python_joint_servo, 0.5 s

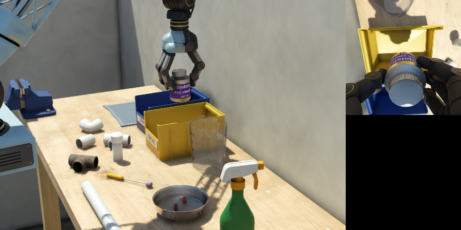R joints -2 37 21 92 -16 54 -140, 750 198 229, -1 0 -100, -98 22 1, 60, tips 0 -40 175, 30 32 177, 0 43 178, -30 30 177. Torso joints 613. Camera -148 -1385 776, 45 82 -34, 87 -49 -2
arm.servo_j([-0.029, 0.653, 0.362, 1.598, -0.271, 0.948, -2.435])
arm.gripper.move(0.060)
arm.move_thumb(0.000, -0.040, 0.175)
arm.move_index(0.030, 0.032, 0.177)
arm.move_middle(0.000, 0.043, 0.178)
arm.move_ring(-0.030, 0.030, 0.177)
torso.move(0.613)

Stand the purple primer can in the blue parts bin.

arm.servo_j([-0.187, 0.780, 0.372, 1.370, -0.297, 1.045, -2.399])
arm.gripper.move(0.045)
arm.move_thumb(0.000, -0.015, 0.167)
arm.move_index(0.030, 0.020, 0.174)
arm.move_middle(0.000, 0.018, 0.173)
arm.move_ring(-0.030, 0.021, 0.174)
